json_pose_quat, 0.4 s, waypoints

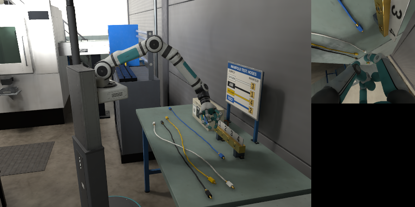R 498 -527 180, -21 -66 -72, -21 -68 70, 39, tips 0 28 100, 16 -5 147, 16 21 108, -16 22 108, -16 -5 147. Base. Camera -529 -1546 776, 50 81 -30, 84 -53 -2
{"arm": {"position": [0.498, -0.527, 0.180], "rotation": [0.371, 0.916, -0.141, -0.059], "gripper": 0.039, "thumb": [0.000, 0.028, 0.100], "index": [0.016, -0.005, 0.147], "middle": [0.016, 0.021, 0.108], "ring": [-0.016, 0.022, 0.108], "little": [-0.016, -0.005, 0.147]}, "base": [0.000, 0.000, 0.000]}

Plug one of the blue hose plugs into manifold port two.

{"arm": {"position": [0.517, -0.544, 0.073], "rotation": [0.375, 0.912, -0.153, -0.061], "gripper": 0.038, "middle": [0.016, 0.021, 0.109], "little": [-0.016, -0.005, 0.146]}}
